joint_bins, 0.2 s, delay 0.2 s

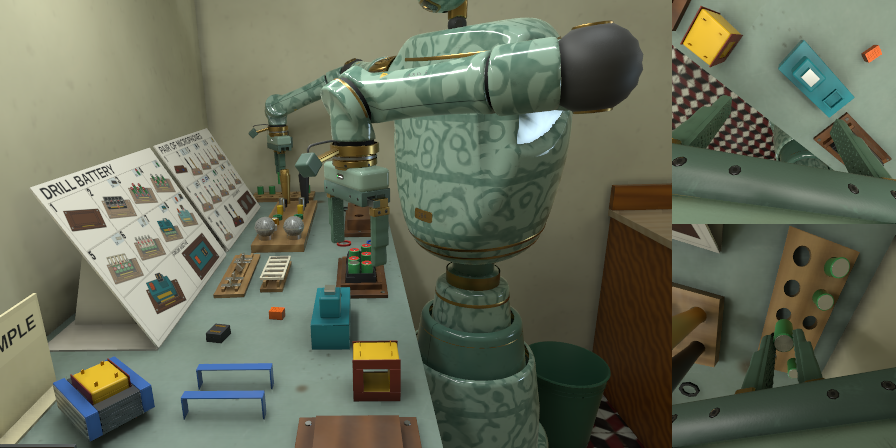R joints 80 110 -97 75 126 -81 -14, 194 -734 904, 0 0 -100, -1 -100 0, 21. L joints 102 50 -98 113 121 -101 95, 449 219 960, 0 0 -100, 0 -100 0, 110. Torso joints 311. Base. Camera 789 810 1198, -44 -85 -29, -88 47 -3

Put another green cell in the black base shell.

128 135 158 138 138 91 153 0 128 128 128 128 128 128 128 255 129 128 128 128
